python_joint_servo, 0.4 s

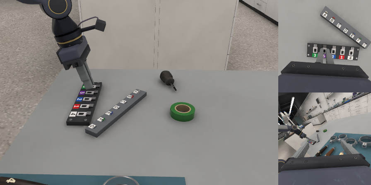R joints -4 -1 -1 135 91 46 65, 385 -39 191, 47 86 -19, 79 -50 -36, 110. L joints 60 5 18 106 -11 43 152, 354 495 41, 27 5 -96, 19 -98 0, 8. Torso joints 447. Camera 633 -112 383, -19 85 -49, 98 22 0
right.servo_j([-0.062, -0.010, -0.013, 2.352, 1.584, 0.809, 1.139])
right.gripper.move(0.110)
left.servo_j([1.046, 0.081, 0.317, 1.849, -0.185, 0.751, 2.655])
left.gripper.move(0.008)
torso.move(0.447)

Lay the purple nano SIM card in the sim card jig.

left.servo_j([1.042, 0.099, 0.314, 1.853, -0.195, 0.731, 2.663])
